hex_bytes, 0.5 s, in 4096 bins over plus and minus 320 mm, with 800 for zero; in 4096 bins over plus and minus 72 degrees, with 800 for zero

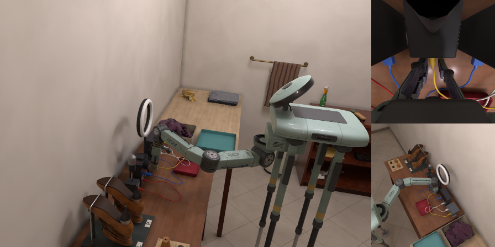R -108 1070 1673, -10 99 2, 18 0 98, 22. Base. Camera 1921, 3 42 91, 100 -8 0

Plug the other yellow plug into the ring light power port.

70E8A87098028017F4C15800800800
